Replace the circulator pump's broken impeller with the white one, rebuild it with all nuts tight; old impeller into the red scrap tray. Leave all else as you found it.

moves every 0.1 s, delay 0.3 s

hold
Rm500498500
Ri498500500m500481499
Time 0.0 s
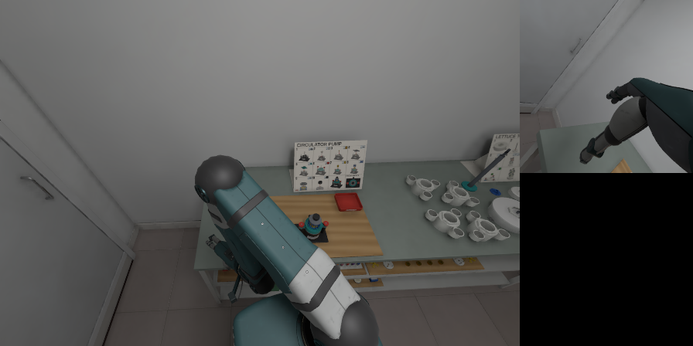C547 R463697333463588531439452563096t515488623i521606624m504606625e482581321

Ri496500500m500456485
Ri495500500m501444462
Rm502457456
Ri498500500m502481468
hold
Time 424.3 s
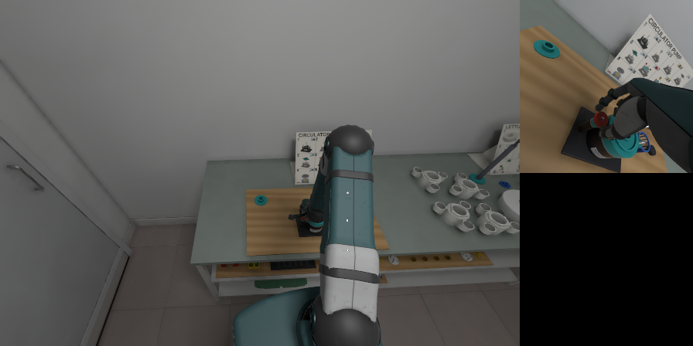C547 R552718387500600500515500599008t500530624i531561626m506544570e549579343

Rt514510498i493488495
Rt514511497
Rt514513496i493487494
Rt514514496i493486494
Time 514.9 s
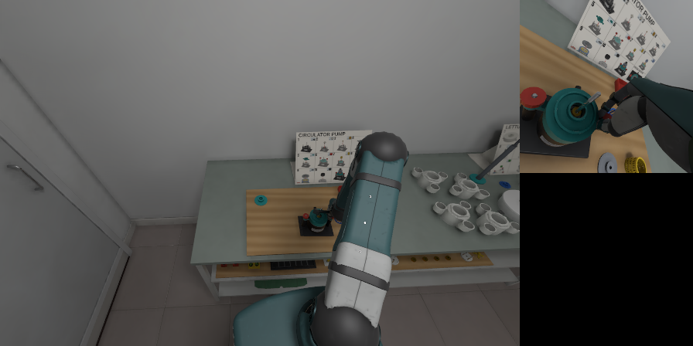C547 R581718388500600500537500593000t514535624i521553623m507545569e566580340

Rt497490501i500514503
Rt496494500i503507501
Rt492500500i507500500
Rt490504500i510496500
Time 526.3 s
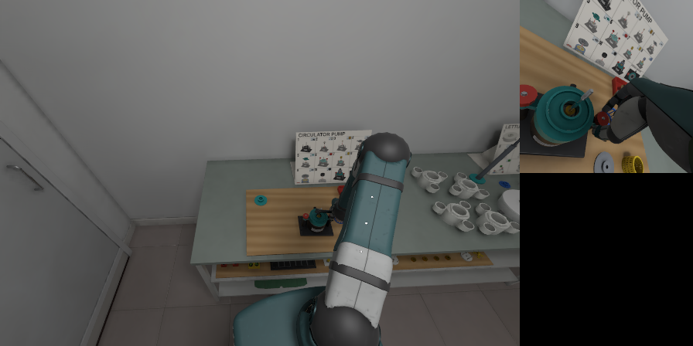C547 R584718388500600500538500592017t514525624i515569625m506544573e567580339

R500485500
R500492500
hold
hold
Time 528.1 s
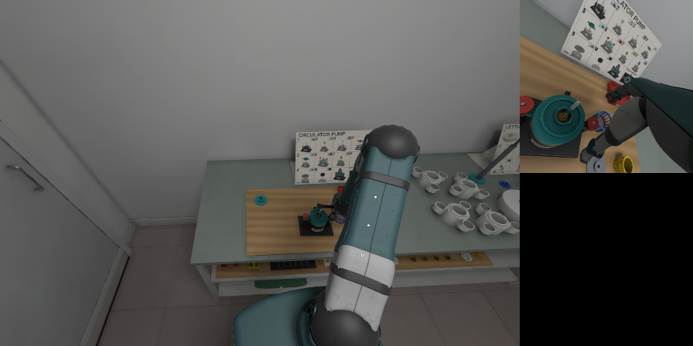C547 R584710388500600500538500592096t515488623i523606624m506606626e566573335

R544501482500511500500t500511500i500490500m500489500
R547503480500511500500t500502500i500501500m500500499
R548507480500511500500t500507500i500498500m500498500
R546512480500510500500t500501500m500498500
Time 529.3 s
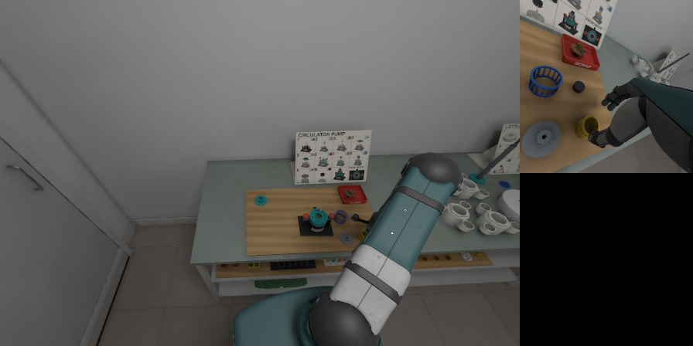C547 R623722372500600500566500575054t515514625i523583626m506583625e589585328

R500507499
R501515498
R501521499
R501522500
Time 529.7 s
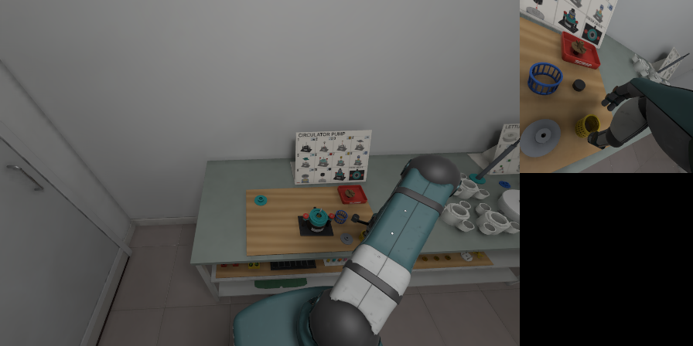C547 R623723372500600500566500576056t515512625i523582626m506582625e590586328

R500518500
R500512500
R499506499
hold
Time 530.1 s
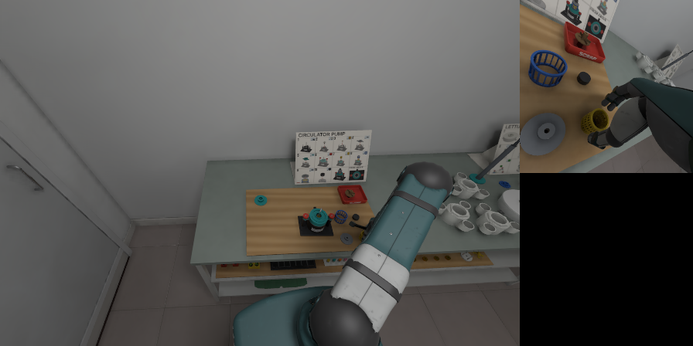C547 R624732371500600500566500575056t515512625i523582626m506582625e592593330

R500500500
hold
Rt500505500i500496500m500495500
hold
Ri500495500m500495500
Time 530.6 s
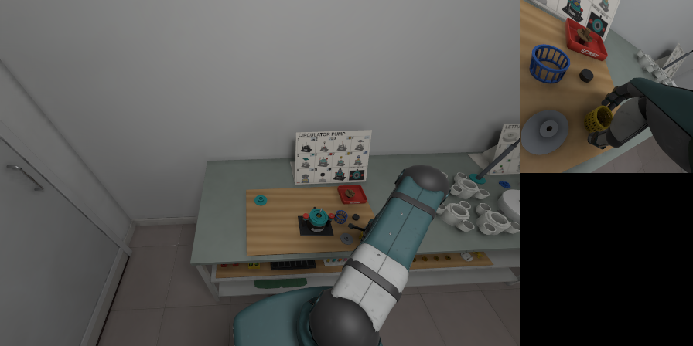C547 R624734371500600500566500575056t515512625i523582626m506582625e592596330

Rt500504500i500495500m500495500
Rt500504500i500494500m500495500
Rt500504500i500494500m500495500
Rt500504500i500493500m500495500
Rt500505500i500493500m500495500
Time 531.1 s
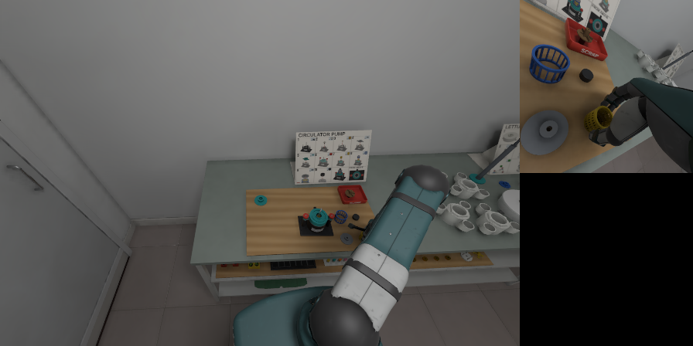C547 R624734371500600500566500575045t515516625i523577626m506576625e592596330

Rt500500499i500498500m500495500
Ri500499499m500495500
Rt500506499i500495499m500499499
Rt501511499i500493499m500499499
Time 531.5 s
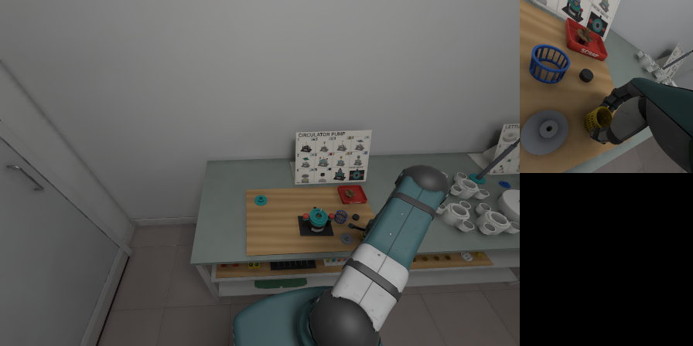C547 R624734371500600500566500575036t515519625i524570626m506570626e592596330

Rt501512499m500499499
Rt501510499m500497499
hold
Ri499493498
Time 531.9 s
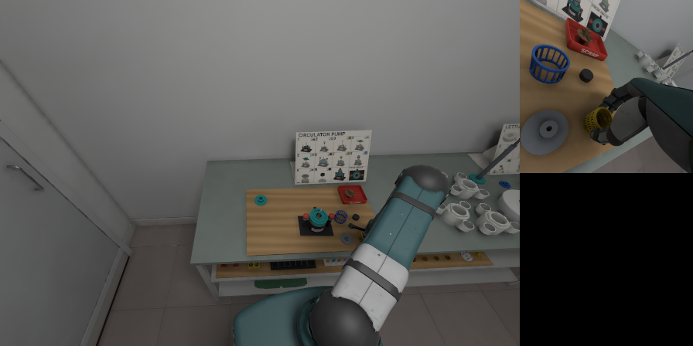C547 R624734371500600500566500575035t515519624i524569626m506569625e592596330

hold
Rt501510498
hold
hold
R500498500
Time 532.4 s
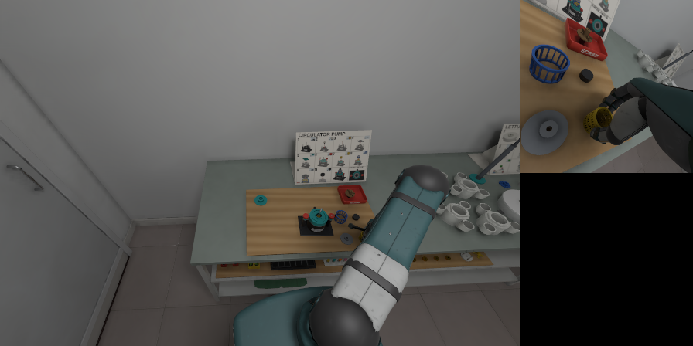C547 R624734371500600500566500575034t515520625i524569626m506569625e592596330

R500491500t502511499
R500481500t502511498
R500469500
R499459500i498492498m500496499
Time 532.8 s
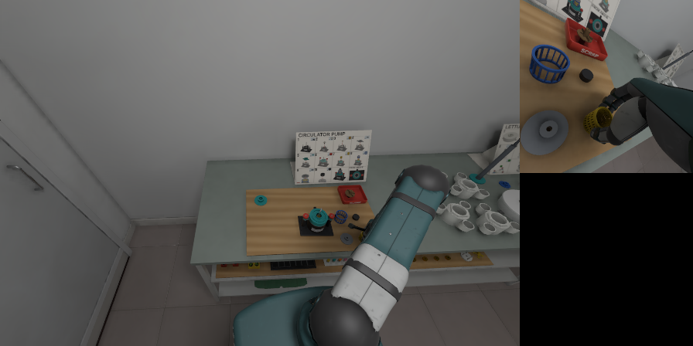C547 R624734371500600500566500575034t515520624i524569626m506569625e592596330

R497451500t501511498
R493448502500499501500t501512498
R485449505500497500500
R476452507499495500500
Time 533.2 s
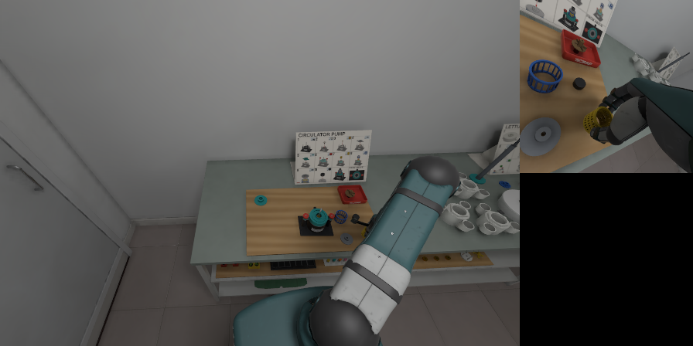C547 R623722371501600500566500575034t515520624i524569626m506569625e590585328

R466460510499493501500
R457470513500491501500
R451482516500489500500
R447490517500488500500
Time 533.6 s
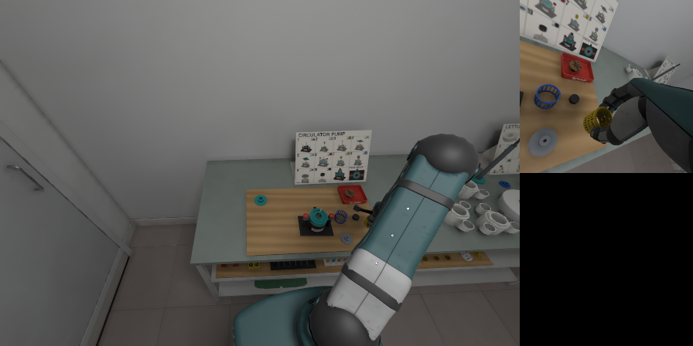C547 R618700373501600500562499578034t515520624i524569626m506568625e581567322

R445496518500488501500
R445499518500487501500
R446500517500487500500
R449501515500488501500
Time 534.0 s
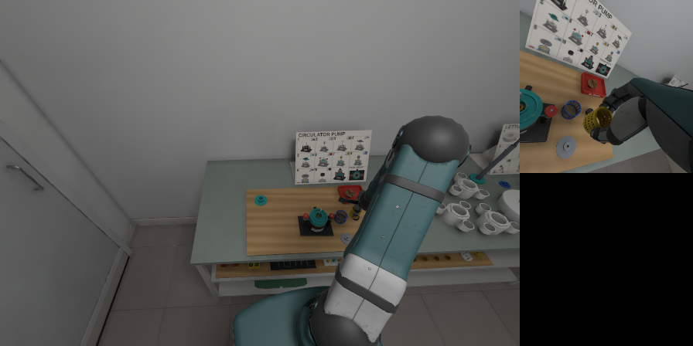C547 R598691379501600500550500587034t515520624i524569626m506568625e569558321

R460506512500491501500
R471514509500494501500
R484526505
R494533502500499500500
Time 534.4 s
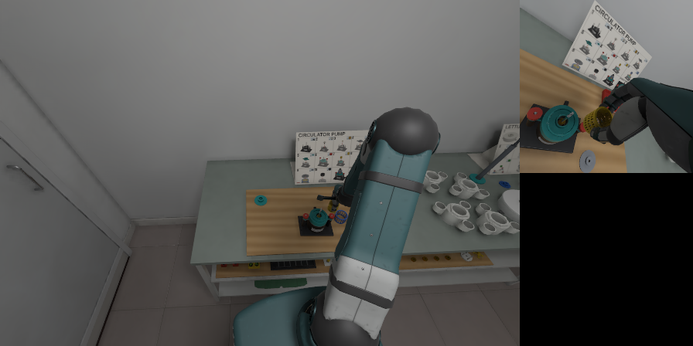C547 R577691385501600500534500594034t515520624i524569626m506568625e559557325

R498531501
R499524500
R499513500
hold
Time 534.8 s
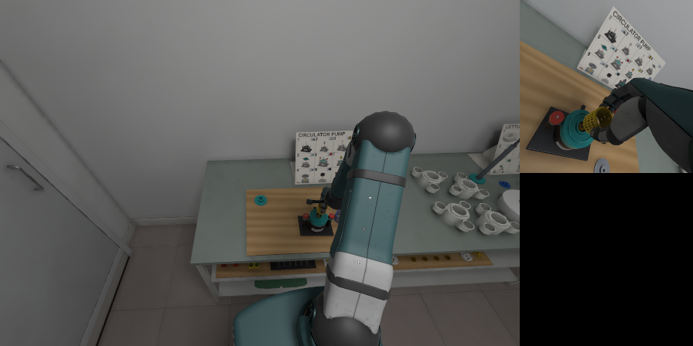C547 R570700387500600500528500596034t515520624i524569626m506568625e557564332

hold
R500499500500500500500
R500500500
R500504501
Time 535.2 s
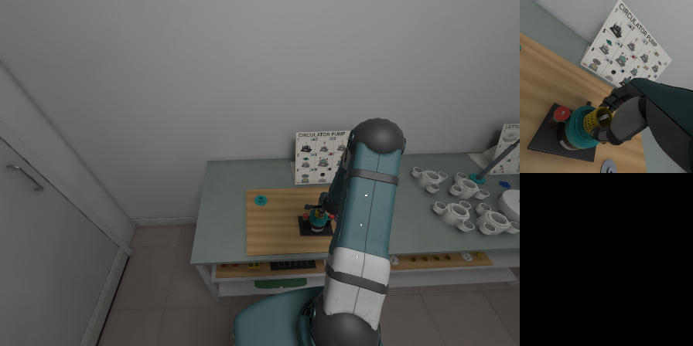C547 R569707388500600500528500596034t515520624i524569626m506568625e558570336

R501508501
R501509501
R501508501
hold
hold
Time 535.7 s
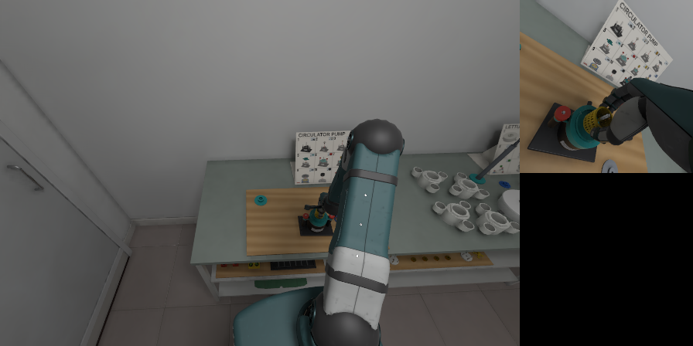C547 R569709388500600500528500596034t515520624i524569626m506568625e558571337

R500500500
hold
Rt501511498
Rt500505499i500496499m500498499
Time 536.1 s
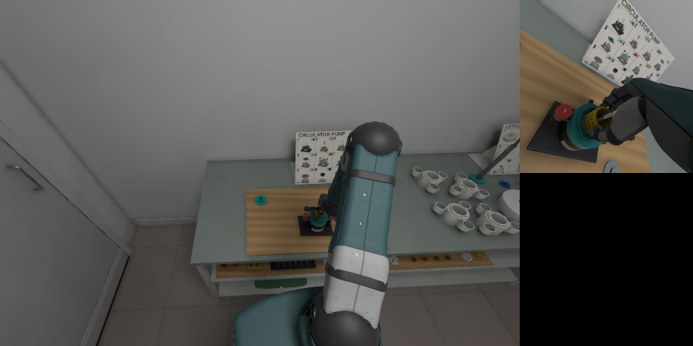C547 R570711388500600500528500596034t515520624i524569626m506568625e558573338

Rt500499500i500501500m500501500
Rt500498500i500503500m500503500
Rt500496500i500505500m500505500
Rt500489500i500514500m500514500
Rt500483500i500519500m500519500
Rt500488500
hold
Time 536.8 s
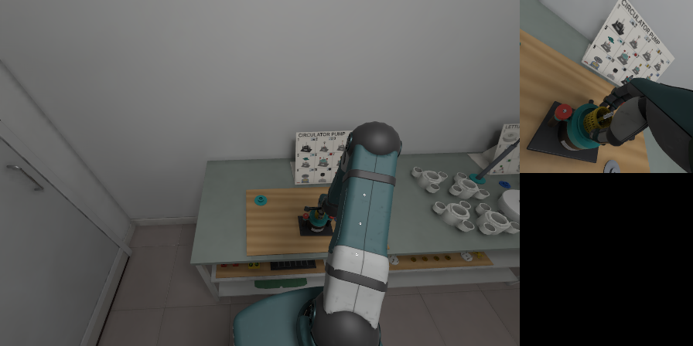C547 R570711388500600500528500596041t515517624i524573626m506572625e558573338

Ri500502500
hold
R500494500
R500484500
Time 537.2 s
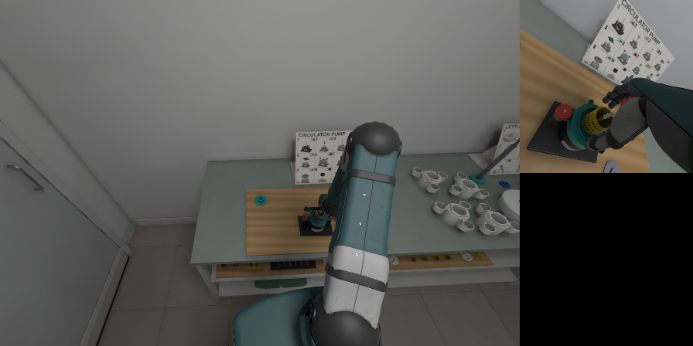C547 R570711388500600500528500596072t515503624i524591626m506590625e558573338

R500473500
R500465500
R504467501500501500500
R511475503500502500500
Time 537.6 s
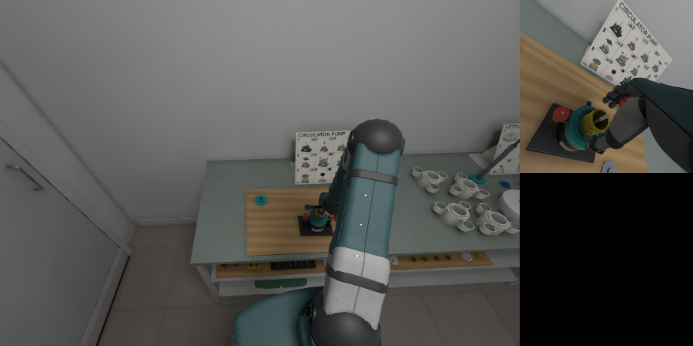C547 R570706388500600500528500596073t515503624i524591626m506590625e558570336

R521486506500504500500
R531495510500506500500
R540500513500507500500
R545503514500508500500
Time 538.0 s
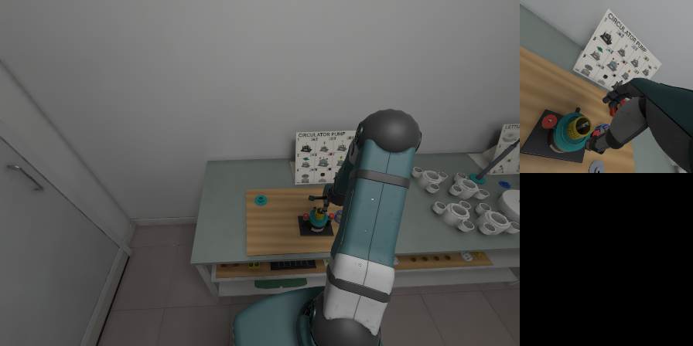C547 R573694389500600500530500595073t515503624i524591626m506590625e557560329

R545511513500508500500
R542521512500507500500
R534532509500505500500
R524541506500503499500
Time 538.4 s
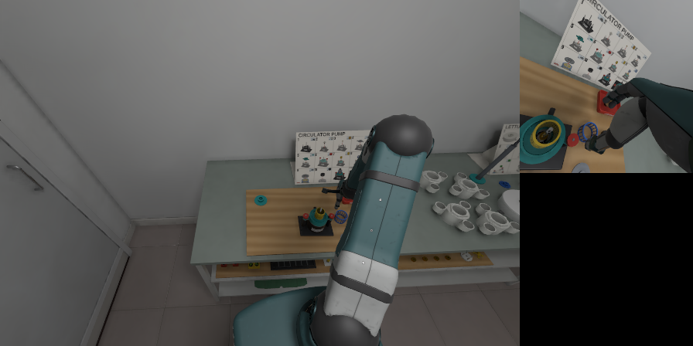C547 R589694395500600500540500592073t515503624i524591626m506590625e563563329

R513544502
R505543500
R501535500
R500525499
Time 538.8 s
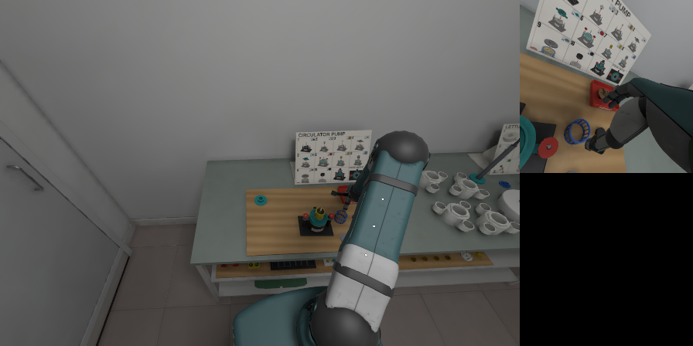C547 R601709398500600499546501589073t515503624i524591626m506590625e572576334

R500514499
hold
hold
R500501500
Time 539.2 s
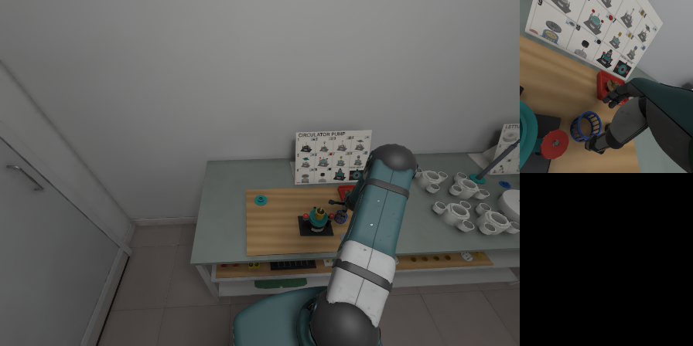C547 R602722398500600499546501589073t515503624i524591626m506590625e575588339

R500507500501501500500
R500515499
R500521499
R500523500500501500500
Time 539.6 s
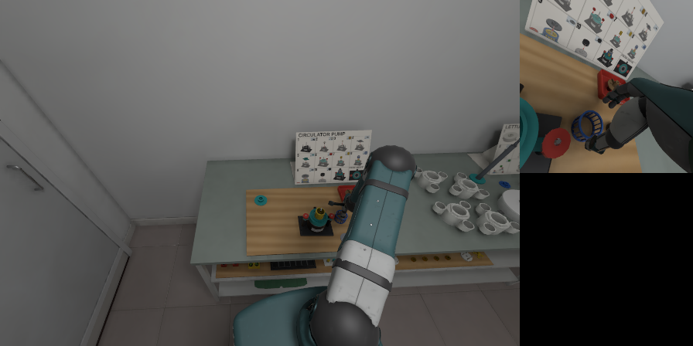C547 R602723398500600500546500589073t515503624i524591626m506590625e575590340

R500518500
R500512500
R500506500500500500500
hold
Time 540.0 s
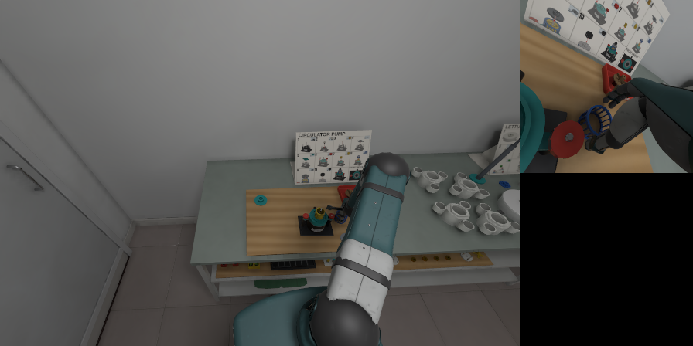C547 R602732398500600500547500588073t515503624i524591626m506590625e576597341

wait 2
Rt500505500i500498499m500495500
hold
Rt500505500i500497500m500495500
Rt500505500i500494500m500495500
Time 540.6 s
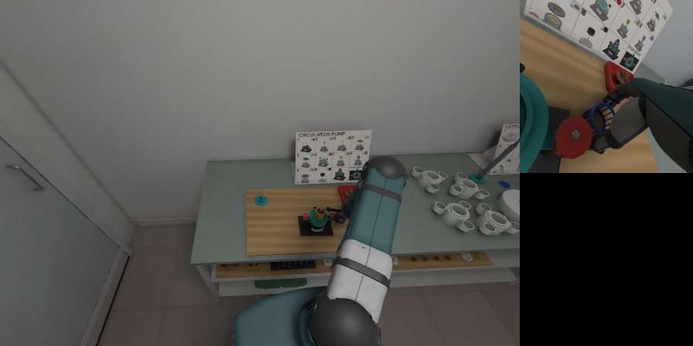C547 R602734398500600500547500588073t515503624i524591626m506590625e577600342

Rt500504500m500495500
Rt500504500i500495500m500495500
Rt500504500i500495500m500495500
Rt500504500i500495500m500495500
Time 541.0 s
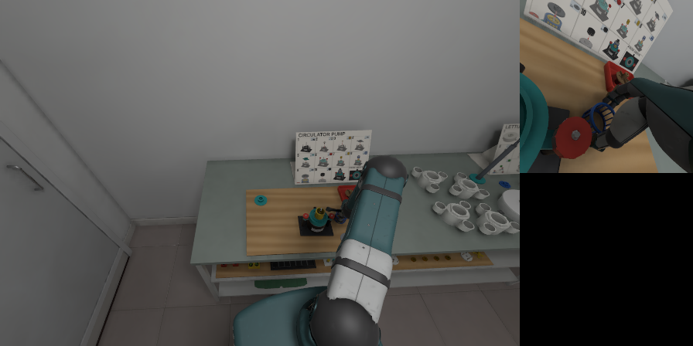C547 R602734398500600500547500588062t515508624i524587625m506584625e577600342

Rt500499500i500495500m501500500
Ri500495500m500501500
Rt500501500i500499500m500499500
Rt500507500i500499500m500496500
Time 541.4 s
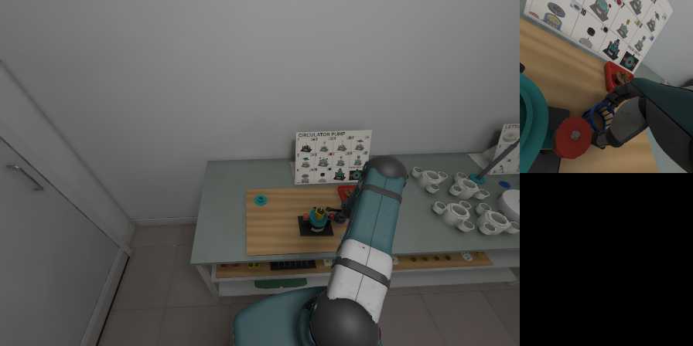C547 R602734398500600500547500588053t515512624i524580625m506579625e577600342

Rt501512499i500498500m500494499
Rt501512499i499496500
hold
Rt500511499i499494499m500493498
hold
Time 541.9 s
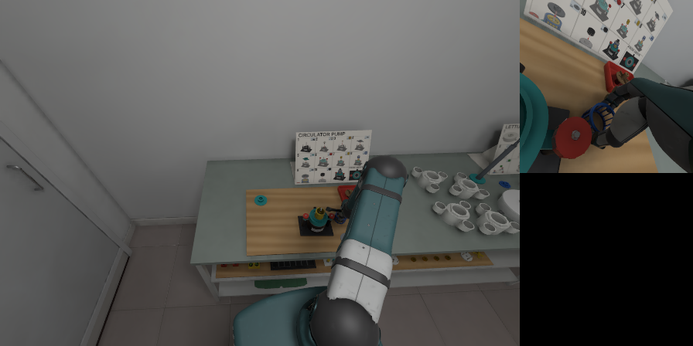C547 R602734398500600500547500588051t515513624i524578626m507578626e577600342

hold
hold
hold
hold
hold
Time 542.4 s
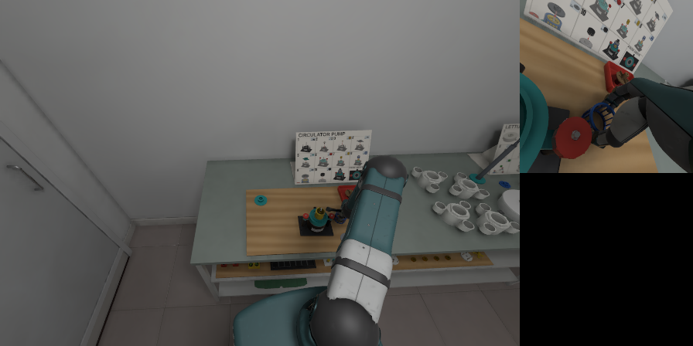C547 R602734398500600500547500588050t515513624i524578625m506578625e577600342

R500495500
R500487500
R500476499
R500465499
R500459500
R500456500
R498454500
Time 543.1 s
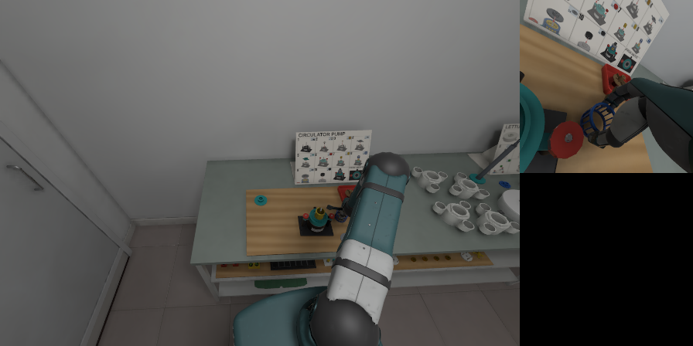C547 R602729398500600500547500588050t515513624i524578625m506578625e576595341

R495451499
R487453496500498500500
R476458493500496500500
R464469490499494500500
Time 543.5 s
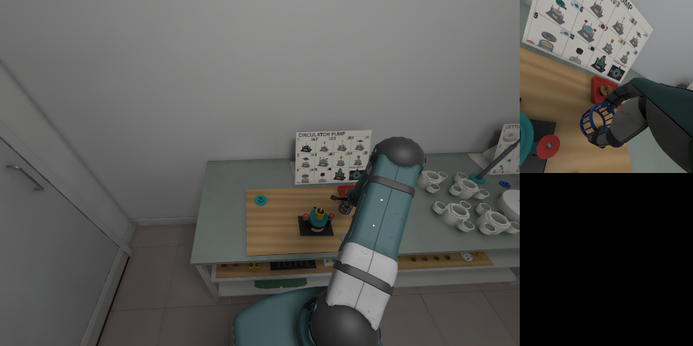C547 R602710398500600501547499588050t515513624i524578625m506578625e573579336

R455481487499493500500
R451492486499492500500
R452498487500491500500
R459504489500493500500
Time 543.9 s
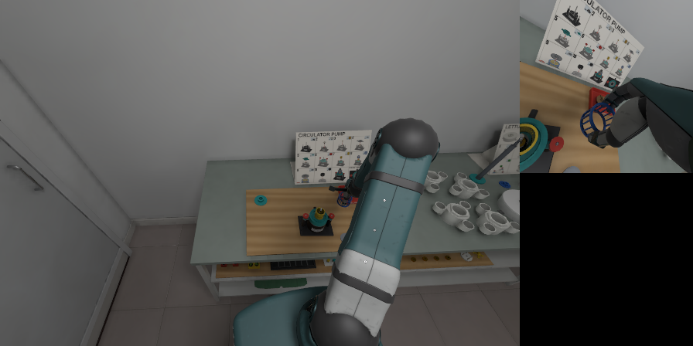C547 R593693395500600501543499590050t515513624i524578625m506578625e566564328

R469510492500495501500
R481516496499497501500
R491518499
R497515500
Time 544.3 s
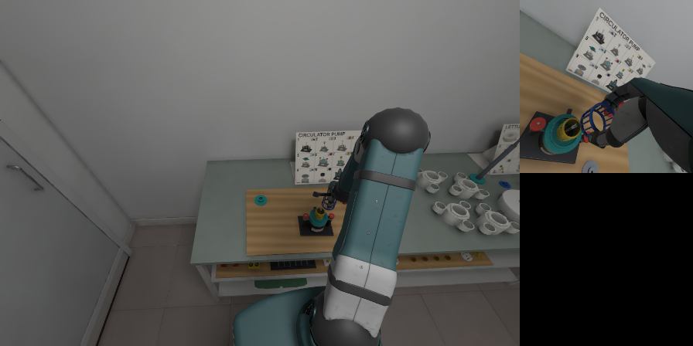C547 R574691389500600501532499595050t515513624i524578625m506578625e557558327

R499507500
hold
hold
R500506501
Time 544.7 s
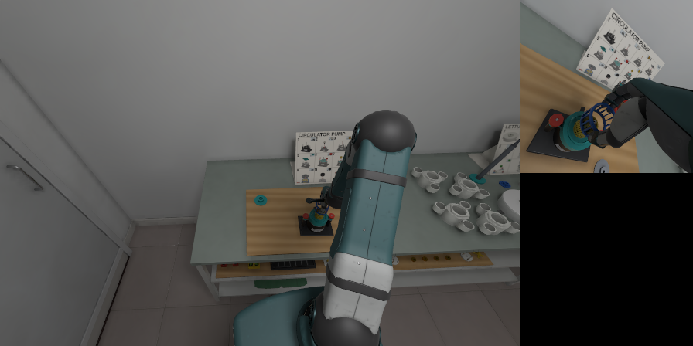C547 R569698388500600500529500596050t515513624i524578625m506578625e556562331

R500512501
R500517500
R500518500
R500518500
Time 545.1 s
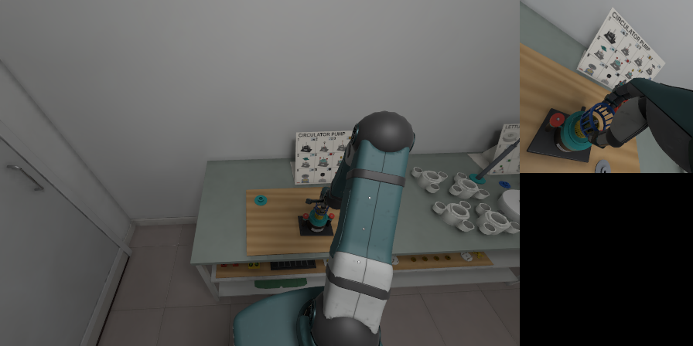C547 R569699388499600500529500596050t515513624i524578625m506578625e556563332

R500517500
R500513500
R500509500
R500505500
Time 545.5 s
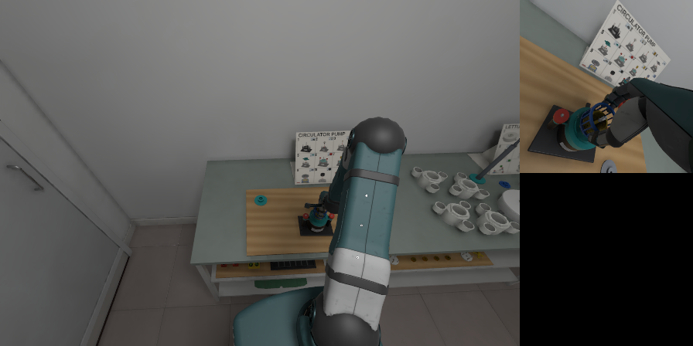C547 R569707388499600500529500596050t515513624i524578625m506578625e558569336

hold
hold
Rt501509500i500496500m500496500
Rt500503500i500499500m500499500
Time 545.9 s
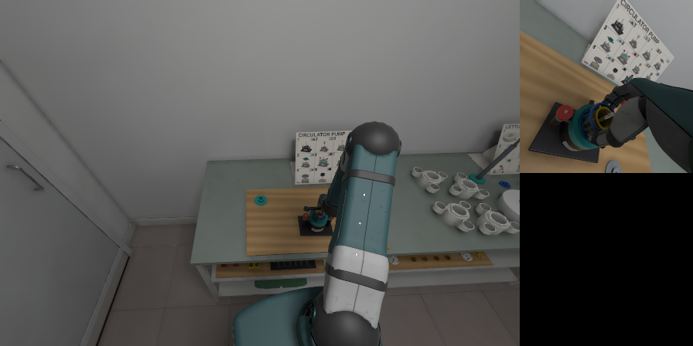C547 R569711388499600500529500596050t515513624i524578625m506578625e558573338

Rt500499500i500501500m500501500
Rt500497500i500503500m500503500
Rt500495500i500505500m500505500
Rt500489500i500512500m500513500
Rt500493500i500510500m500510500
hold
R500498500
R500492500
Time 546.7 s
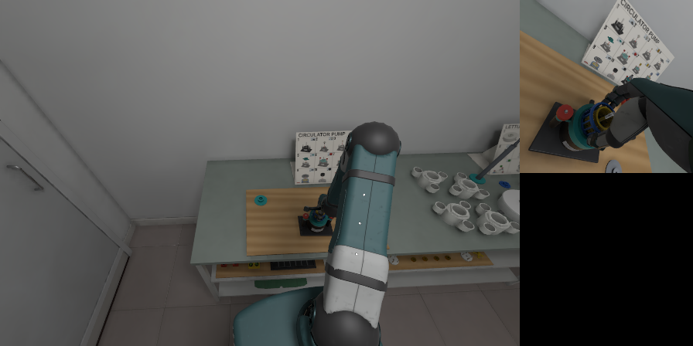C547 R569711388499600500529500596062t515507625i524584626m507584626e558573338

R500484500t500501500
R500476500
R500471500
R500474500
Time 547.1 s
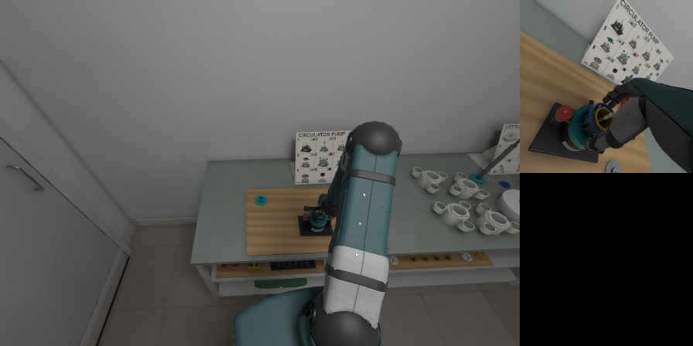C547 R569710388499600500529500596073t515503625i524590625m507590625e558572337

R500482500
R500491500
hold
hold
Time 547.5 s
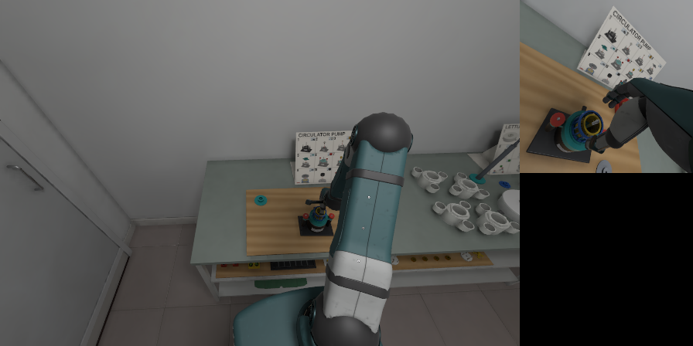C547 R569699388500600501529500596072t515503625i524590625m507590625e556563332

hold
Rt500499500m500499500
Rt500496500i498505500m499487497
Rt500491500i495510500m498465482
Rt500487499i493513499m499459463
Rt500488498i493510498m501468454
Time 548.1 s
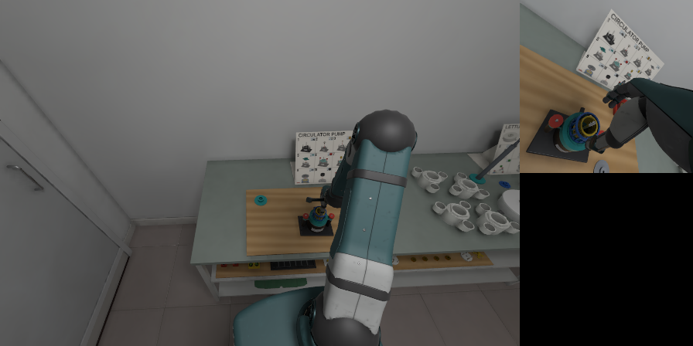C547 R569697388499600500529500596072t515503625i524590625m507590625e556561330

hold
hold
Rm500499495
hold
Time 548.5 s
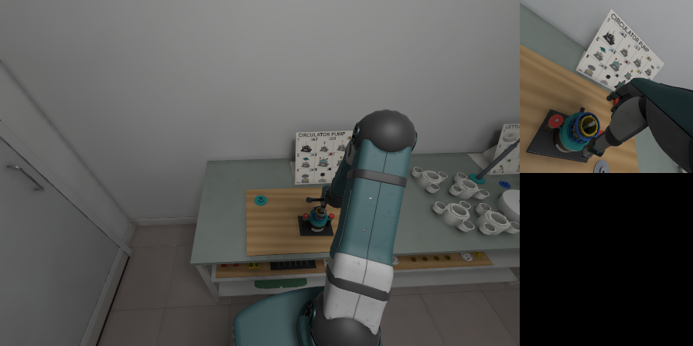C547 R569697388499600500529500596070t515491624i517604624m505547591e556561330

R502500499t500516502i500489502
R506500497500501500500t500517500
R511500495500502500500t500515497i500487500
R515500492500504500500t500510492i500489493
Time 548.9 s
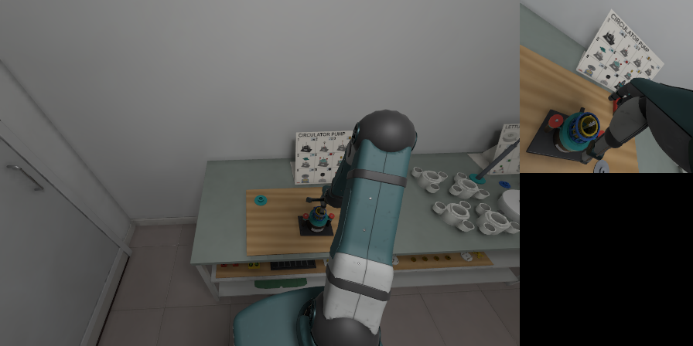C547 R569697388499600500529500596072t515488623i515605624m506543574e556561330

R520500490500505500500t501512484i500489489
R525500488500506500500i501488483
R528500486500507500500t501511490i501490488
R529501485500508500500t501511496i501490493
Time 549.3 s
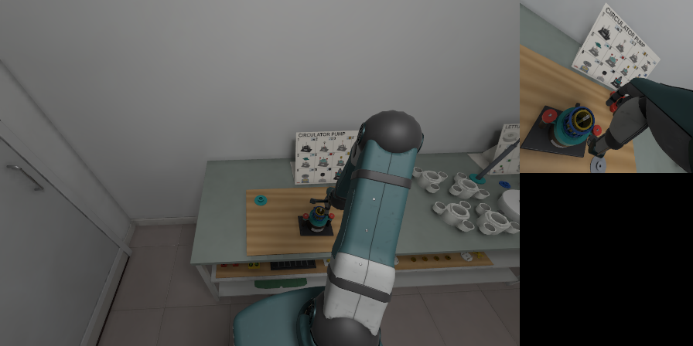C547 R574697385500600500533500594042t515508619i515587622m506543574e558561329

R529503485500508500500t500506499i500497499
R530505486500507500500t500501499i500498499m500500499
R529508486500507499500t500500499i501496500m500501500
R528513487500507500500
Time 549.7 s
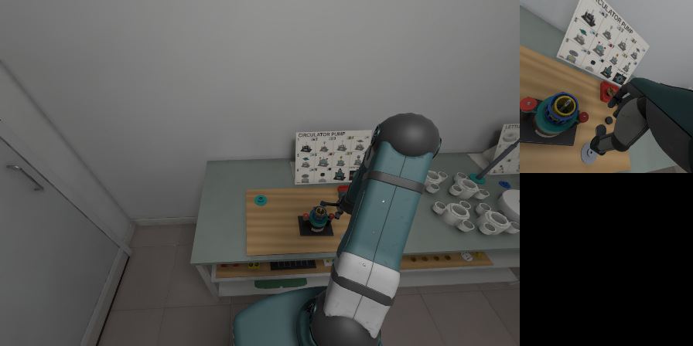C547 R585697380499600501543500590022t517522607i516573608m506543574e564561327

R525518488500506500500t500502500m500500501
R521522489500505500500t500501500
R517525491500504499500t500503500i500497499m500500498
R513528493500503500500t501500500i500499500m500500499
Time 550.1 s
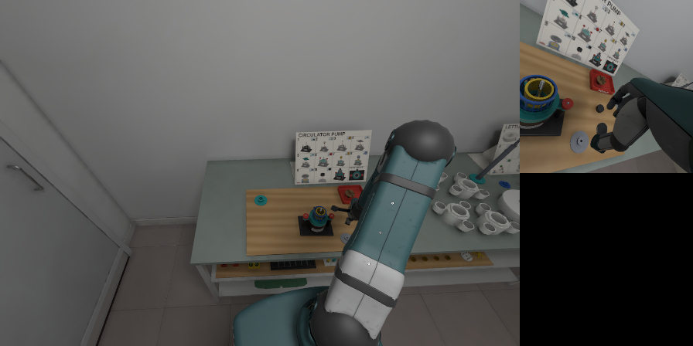C547 R597701375499600501552500585019t517523606i517570608m506544574e571564326

R509530496500502500500t500502500i500497499m500500499
R506531497t501501500i500501500m500500501
R503529498t500501500
R501527499
